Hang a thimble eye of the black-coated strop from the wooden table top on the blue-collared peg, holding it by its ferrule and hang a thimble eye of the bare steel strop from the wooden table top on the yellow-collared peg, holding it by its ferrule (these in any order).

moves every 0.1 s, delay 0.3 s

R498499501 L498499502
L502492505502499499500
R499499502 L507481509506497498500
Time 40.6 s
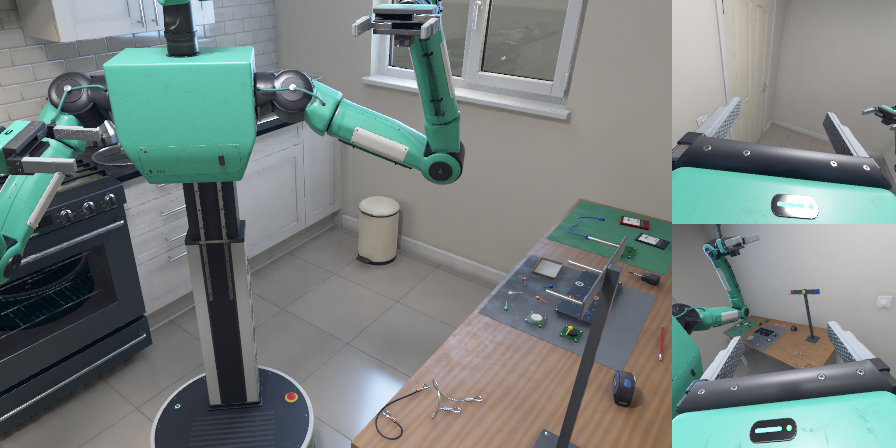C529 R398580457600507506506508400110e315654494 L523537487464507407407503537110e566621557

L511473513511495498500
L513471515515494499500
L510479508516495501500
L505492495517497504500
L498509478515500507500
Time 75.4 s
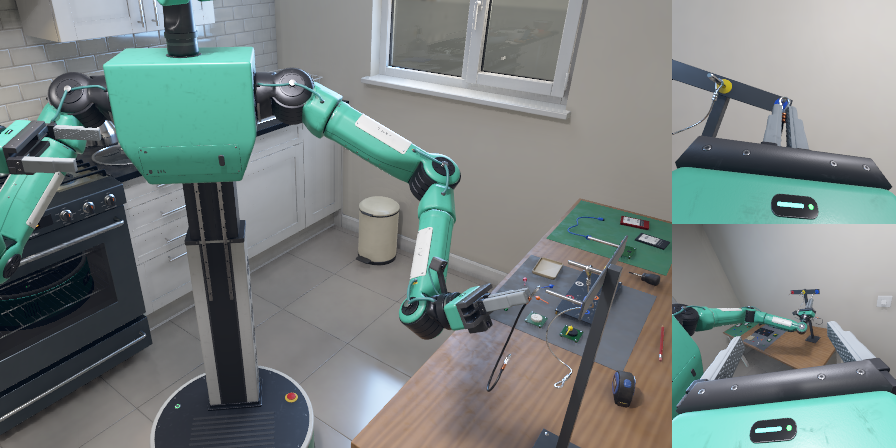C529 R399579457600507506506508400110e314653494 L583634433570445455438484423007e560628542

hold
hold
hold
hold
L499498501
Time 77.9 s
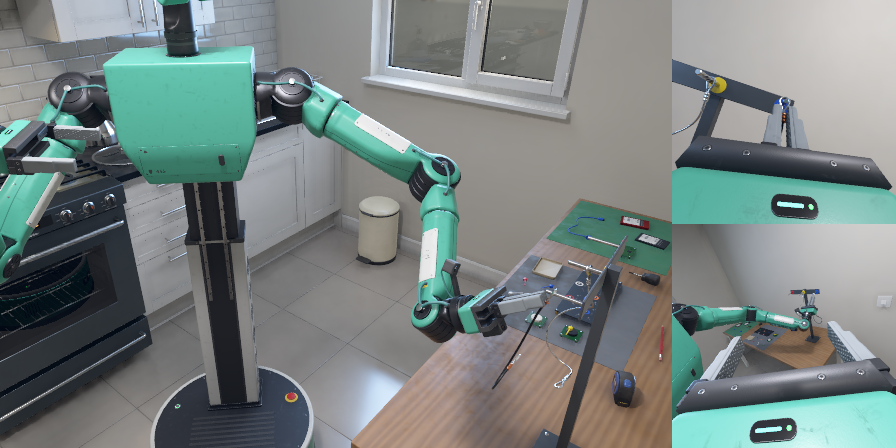C529 R399579457600507506506508400110e314653494 L588633429570444455438484423007e559627539

L503498498
L503499498
L503499498
L502499497
L503498497
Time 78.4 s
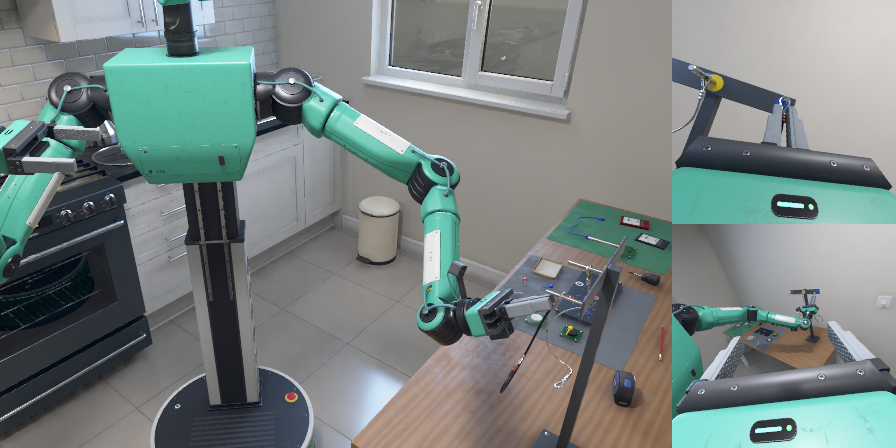C529 R399579457600507506506508400110e314653494 L591633427570444455438484423007e558627537

L503498499
hold
L499498501
hold
hold
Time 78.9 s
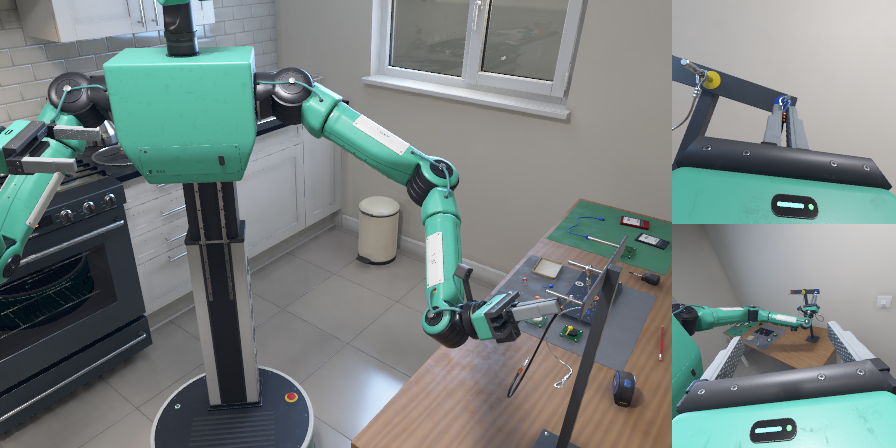C529 R399579457600507506506508400110e314653494 L593634425570445455438484423007e557628536

hold
hold
hold
hold
L498498501500500500523
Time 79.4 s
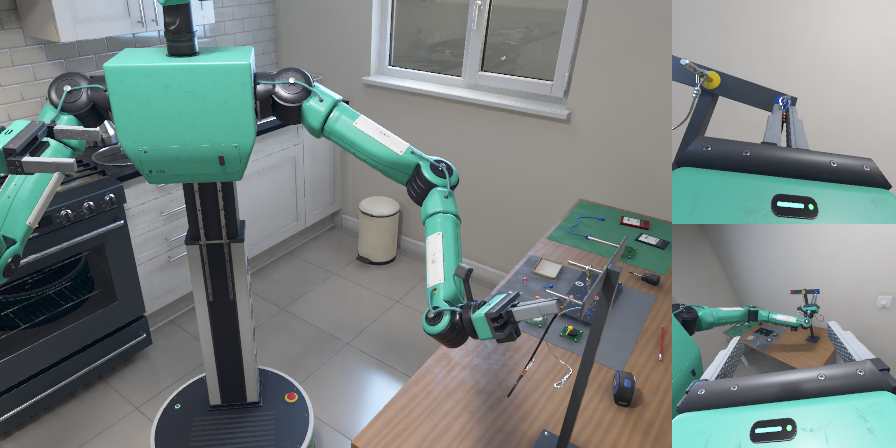C529 R399579457600507506506508400110e314653494 L593634425570445455438484423007e557628536

hold
hold
hold
L498499502
L494501506
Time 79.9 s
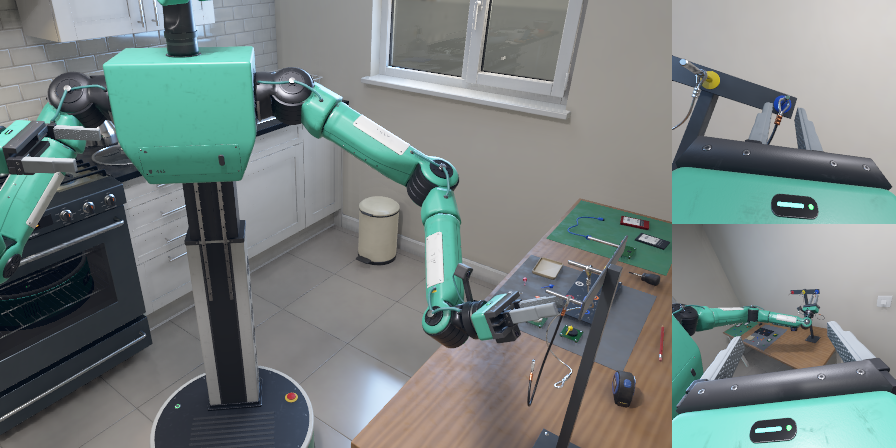C529 R399579457600507506506508400110e314653494 L592633425570445455438484423030e557628536

L488504510
L479508517
L471512523
L469515525
L469516525
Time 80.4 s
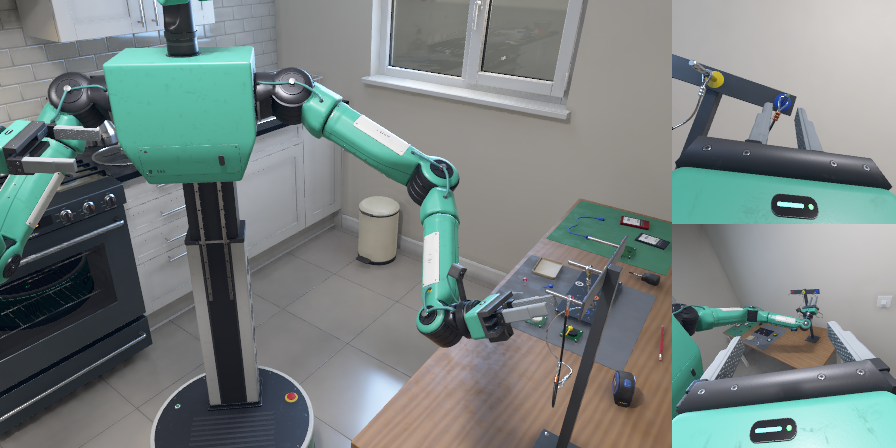C529 R399579457600507506506508401110e314653494 L588636429570445455438484423030e558629539

L470517525
L472517525e499507506
L477513521
L483509515
L491504508
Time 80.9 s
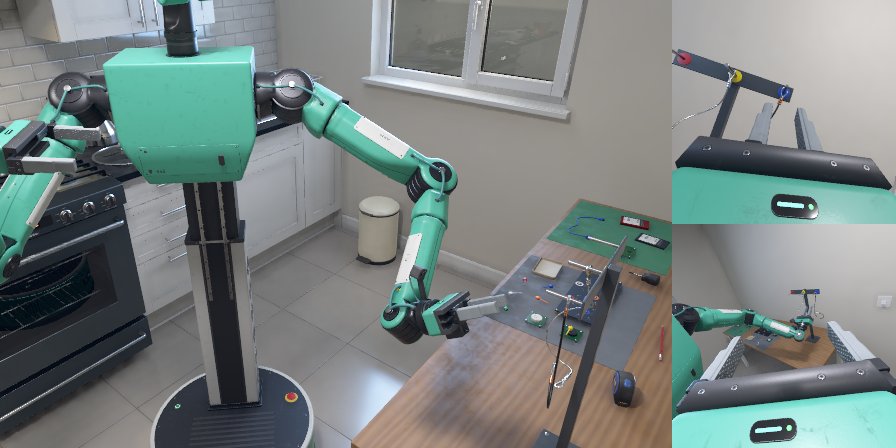C529 R398579457600507506506508400110e314653494 L571646442570445455438484423030e559632545

L497501503
hold
hold
hold
hold
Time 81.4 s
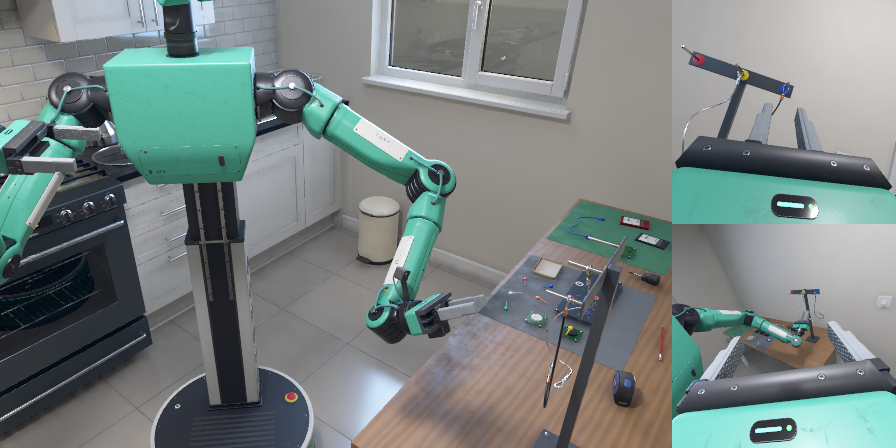C529 R399579457600507506506508400110e314653494 L567649446570445455438484423030e558633546

hold
hold
hold
hold
hold
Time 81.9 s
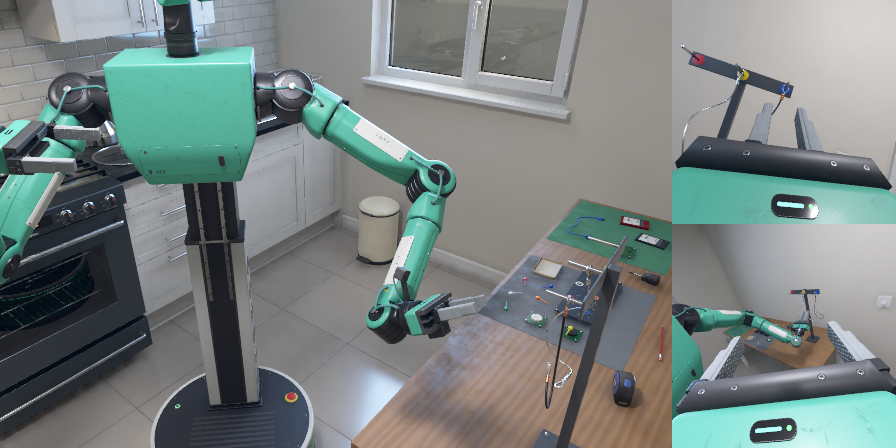C529 R399579457600507506506508400110e314653494 L567648446570445455438484423030e558633546

hold
hold
hold
hold
hold
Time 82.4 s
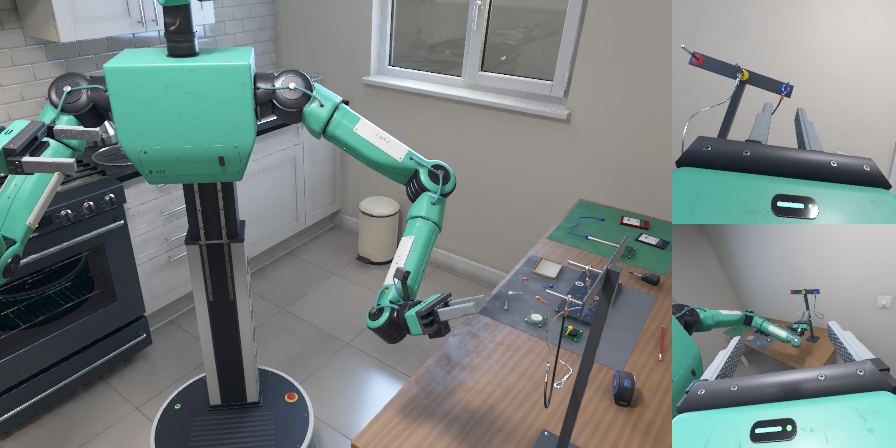C529 R398579457600507506506508400110e314653494 L567648446570445455438484423030e558633546

hold
hold
hold
hold
hold
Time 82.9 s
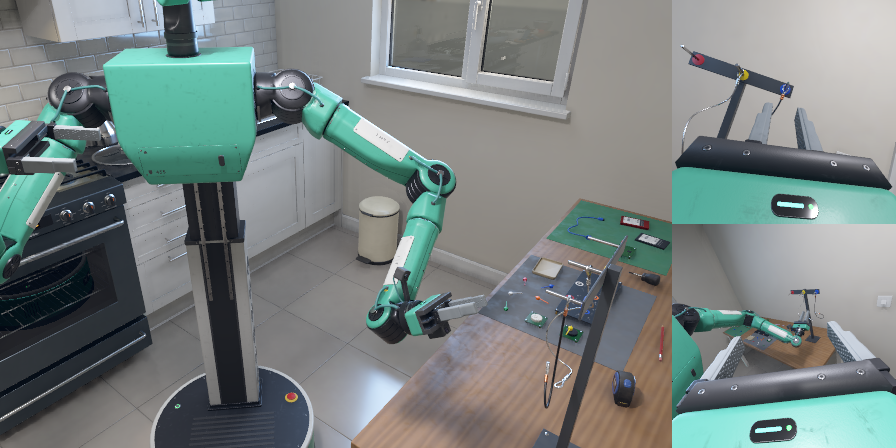C529 R399579457600507506506508400110e314653494 L567648446570445455438484423030e558633546

hold
hold
hold
hold
hold
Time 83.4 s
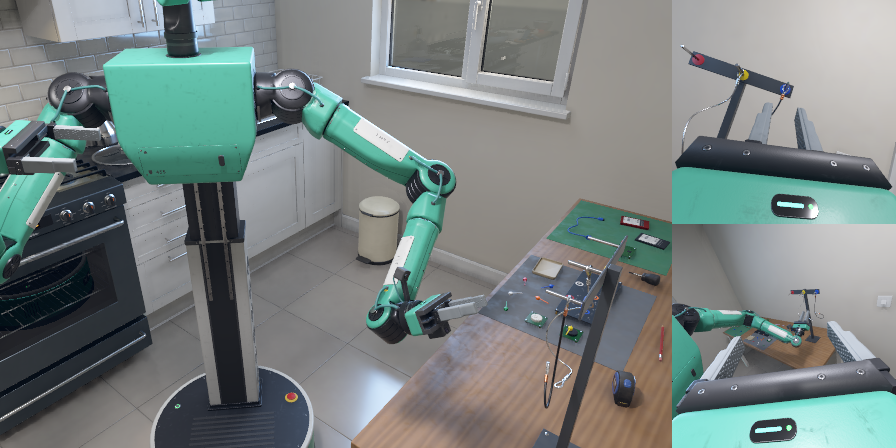C529 R399579457600507506506508400110e314653494 L567648446570445455438484423030e558633546

done
